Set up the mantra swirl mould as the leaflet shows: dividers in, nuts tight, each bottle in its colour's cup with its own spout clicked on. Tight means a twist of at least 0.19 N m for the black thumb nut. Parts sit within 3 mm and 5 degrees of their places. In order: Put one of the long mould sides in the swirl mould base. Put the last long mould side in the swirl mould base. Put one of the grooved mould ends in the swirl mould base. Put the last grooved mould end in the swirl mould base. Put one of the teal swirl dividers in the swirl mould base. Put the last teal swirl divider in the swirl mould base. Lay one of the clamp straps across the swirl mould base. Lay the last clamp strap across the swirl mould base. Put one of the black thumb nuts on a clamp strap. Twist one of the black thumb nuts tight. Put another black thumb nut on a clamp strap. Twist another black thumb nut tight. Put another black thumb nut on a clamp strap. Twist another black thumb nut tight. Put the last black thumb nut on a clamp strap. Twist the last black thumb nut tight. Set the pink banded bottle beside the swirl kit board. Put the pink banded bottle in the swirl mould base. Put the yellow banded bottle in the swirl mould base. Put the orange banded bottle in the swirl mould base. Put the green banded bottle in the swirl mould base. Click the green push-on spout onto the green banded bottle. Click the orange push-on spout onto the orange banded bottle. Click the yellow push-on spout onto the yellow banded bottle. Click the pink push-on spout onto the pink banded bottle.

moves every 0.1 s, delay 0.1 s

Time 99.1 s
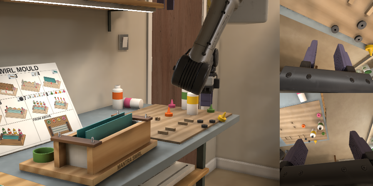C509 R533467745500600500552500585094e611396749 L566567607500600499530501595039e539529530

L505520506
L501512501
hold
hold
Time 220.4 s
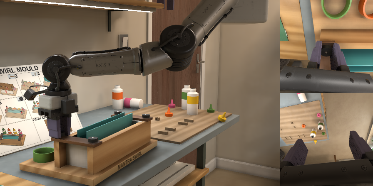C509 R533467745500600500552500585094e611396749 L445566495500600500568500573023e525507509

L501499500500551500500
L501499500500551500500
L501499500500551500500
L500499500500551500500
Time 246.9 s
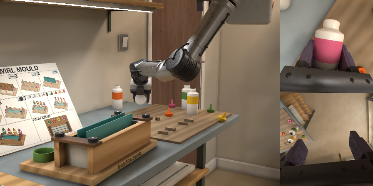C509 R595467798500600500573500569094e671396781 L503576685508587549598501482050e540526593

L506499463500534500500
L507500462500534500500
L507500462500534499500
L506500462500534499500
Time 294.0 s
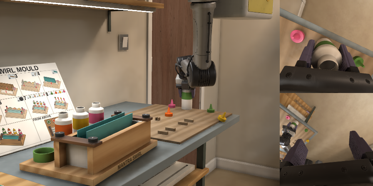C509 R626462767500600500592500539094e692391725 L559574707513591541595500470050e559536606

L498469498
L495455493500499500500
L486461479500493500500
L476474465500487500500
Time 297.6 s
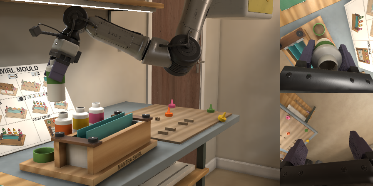C509 R626462767500600500592500539094e692391725 L434530515463591481454500589050e529513532

L491530484
L495537492
L498543497
L500545499500500500500
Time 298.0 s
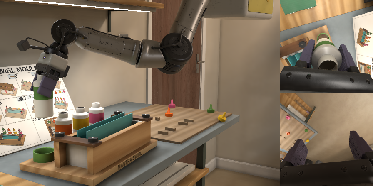C509 R626462767500600500592500539094e692391725 L429539507464591477446500584050e524513534

L501542501
L500534501
L500524501
L501513500
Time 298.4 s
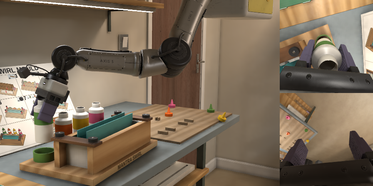C509 R626462767500600500592500539094e692391725 L429559507464591477446500584050e524516538

L500505500
hold
hold
hold
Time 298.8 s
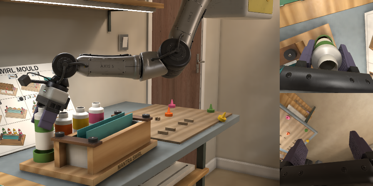C509 R626462767500600500592500539094e692391725 L429563507464591477446500584050e524517539

L499504499
L498508499
L499510499
L500509500
L500506500
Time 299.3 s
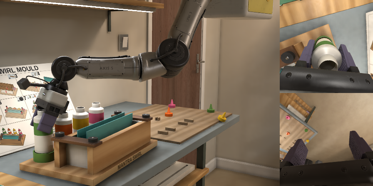C509 R626462767500600500592500539094e692391725 L428565507464591477446500584050e523517540

hold
hold
L500504500
L500510500500500500516
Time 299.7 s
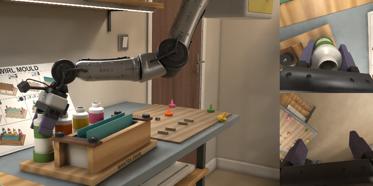C509 R626462767500600500592500539094e692391725 L428567507464591477446500584050e523517540

L500511500
L500508500
hold
hold
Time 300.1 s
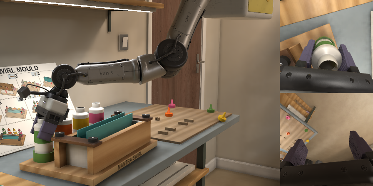C509 R626462767500600500592500539094e692391725 L428571506464591477446500584050e522517541

hold
hold
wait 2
L502496501
L504490503
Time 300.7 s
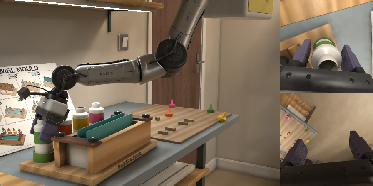C509 R626462767500600500592500539094e692391725 L428571506464591477446500584066e522517541

L507483505
L509477506
L511475506
L509473508500500500488
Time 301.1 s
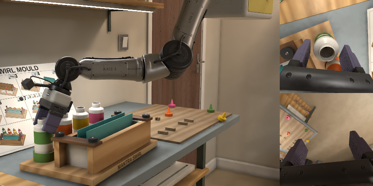C509 R626462767500600500592500539094e692391725 L431565508464590477446500584066e527518540

L505468517500501500500
L502466528499503499500
L499478541498507499500
L498493551498510499500
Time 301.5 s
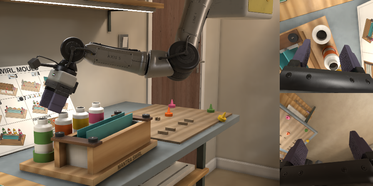C509 R626462767500600500592500539094e692391725 L434550516464590477447501585066e531519538

L498502560498511499500
L498503565498511499500
L499503567498511499500
L499503566498511499500
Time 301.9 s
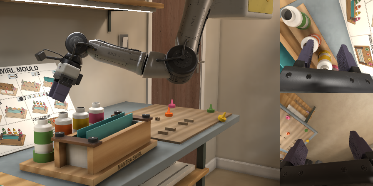C509 R626462767500600500592500539094e692391725 L433549541462590479461505592054e531522545

L501504565498512499500
L503504565498512499500
L507504564499511498500e494507519
L510503562498511498500
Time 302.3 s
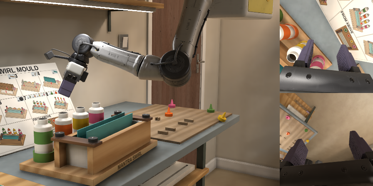C509 R626462767500600500592500539094e692391725 L434550570460590483478509597054e528526554

L513503561498511498500
L516504562498511498500
L520503561498512498500
L523503559497512498500
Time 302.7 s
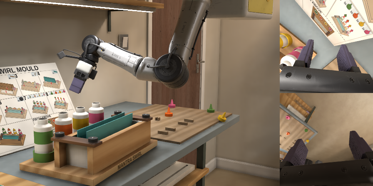C509 R626462767500600500592500539094e692391725 L439552598460591486495513599054e526529564

L526504558497511498500
L529504558498511498500
L533504556498511497500
L535503555498512497500
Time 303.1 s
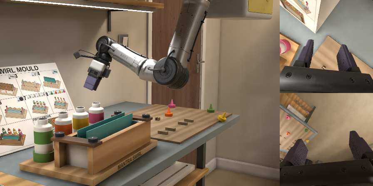C509 R626462767500600500592500539094e692391725 L451553624460591489513517598054e528532575

L536503552498512497500
L538504549498511497500
L540504547497511497500e509502523
L543504545497512497500e509502522
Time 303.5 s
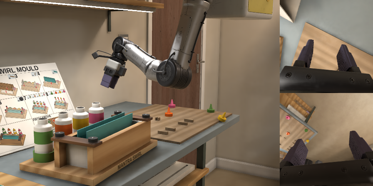C509 R626462767500600500592500539094e692391725 L467554647463592493530520593054e531535587

L547504544497512496500
L551504543497513495500
L554504540498513495500
L556504536498513496500
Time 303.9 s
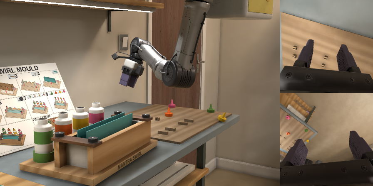C509 R626462767500600500592500539094e692391725 L488556666467594495548522585054e537536598

L557505532497513495500
L557504528497513495500
L558504523498513495500
L558504519498513494500
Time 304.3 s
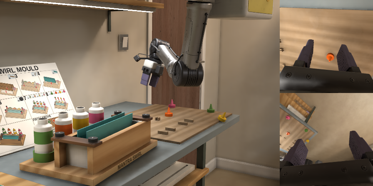C509 R626462767500600500592500539094e692391725 L509558679471596497563522574054e547536606

L560505515498514494500e521499507
L562505511498514493500
L565505504498515492500
L567505499498516492500
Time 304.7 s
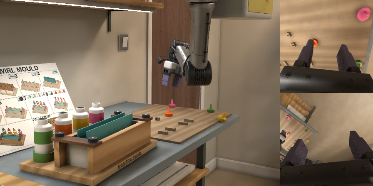C509 R626462767500600500592500539094e692391725 L536560687479598499579518559054e557535610

L567505493499515492500
L565505490499515492500
L560505489499516491500e518499488
L551508490500515492500e508500490
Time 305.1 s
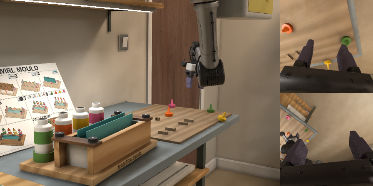C509 R626462767500600500592500539094e692391725 L569562685491600500593508536054e569535606

L536519492500509495500e505501491
L523527495
L510522498500501499500
L502512499
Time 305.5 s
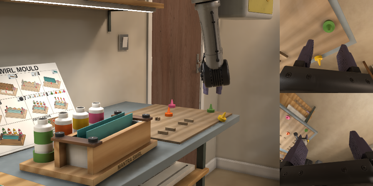C509 R626462767500600500592500539094e692391725 L586570682499600500598501522054e573535602

L499505500
L500502500
hold
hold
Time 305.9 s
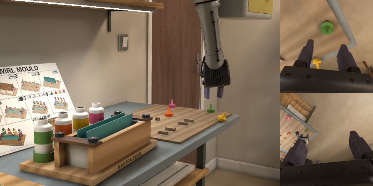C509 R626462767500600500592500539094e692391725 L586573682500600500598500521054e573535602

L498511504
L497522509
L496529512e491500511
L497531511e483500513
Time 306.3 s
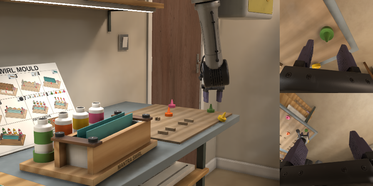C509 R626462767500600500592500539094e692391725 L586579684499600500598501521054e572535603

L498527506e486500509
L499520502e494500504
L500511500
L500503500
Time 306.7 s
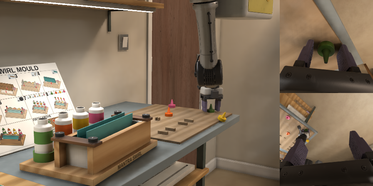C509 R626462767500600500592500539094e692391725 L585590687499600500598501521054e567535607

hold
L500500499500499500473
hold
L500500500500500500500
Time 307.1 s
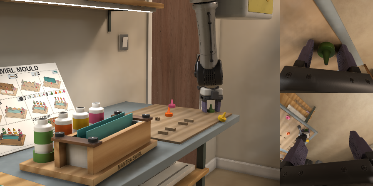C509 R626462767500600500592500539094e692391725 L585590687499600500598501522054e567535607

hold
hold
hold
hold
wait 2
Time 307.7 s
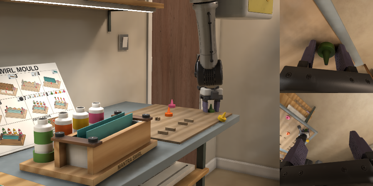C509 R626462767500600500592500539094e692391725 L585590687499600500598501522041e567535607

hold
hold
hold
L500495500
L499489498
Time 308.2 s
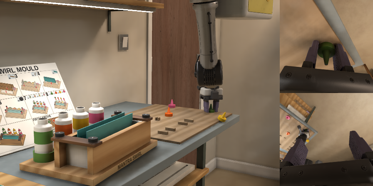C509 R626462767500600500592500539094e692391725 L585590687499600500598501522035e567535607

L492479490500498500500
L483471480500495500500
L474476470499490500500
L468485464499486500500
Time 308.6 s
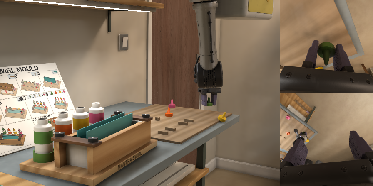C509 R626462767500600500592500539094e692391725 L580580681500600501596500527035e566536602

L463491458500484500500
L460492454500483500500
L459491452499483501500e488497452
L459491452499483501500e487495453
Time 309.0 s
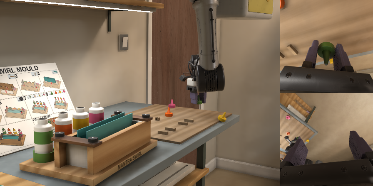C509 R626462767500600500592500539094e692391725 L564575662500600501587499550035e563537583

L458492452500483500500
L459491452500483500500
L458491452499483501500
L459491453499483501500
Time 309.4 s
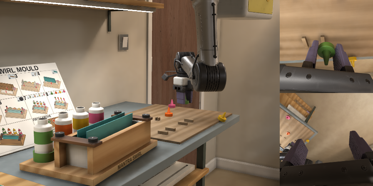C509 R626462767500600500592500539094e692391725 L546571641500600500571500570035e558534563

L459491453500484500500
L459491452500484500500
L459491453499483500500
L459491453500483500500
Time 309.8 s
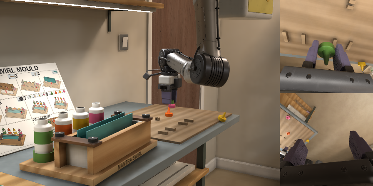C509 R626462767500600500592500539094e692391725 L527567620500600500551500586035e555526545

L459491453500483501500
L459491453499484501500
L460491453499484500500
L459491453500483500500
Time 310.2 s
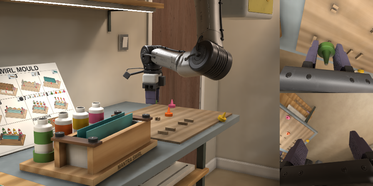C509 R626462767500600500592500539094e692391725 L509563599500600500528500596035e553517531

L459491452500483501500
L459491453500483501500
L460491453499484500500
L459491453499484500500
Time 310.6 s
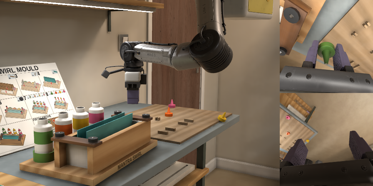C509 R626462767500600500592500539094e692391725 L491559578500600500502500600035e552510523

L459490453499483500500
L459490453500483500500
L459491453500483501500
L460491453499484501500
